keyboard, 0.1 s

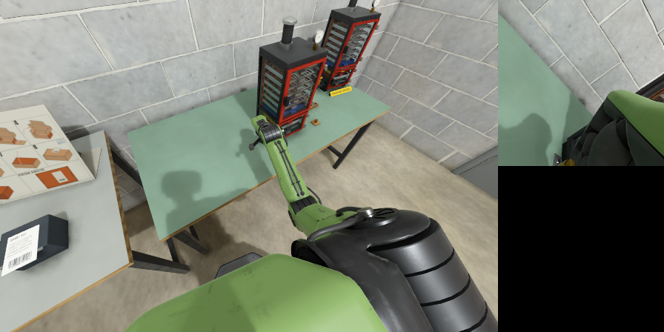R 49 566 599, 13 89 44, -40 -36 84, 0, tips 21 43 81, 18 44 123, 6 44 74, -10 40 66. Base. Head -22 55. Camera 1389, 0 82 57, 100 0 0

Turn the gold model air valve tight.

> d1 r6 s3
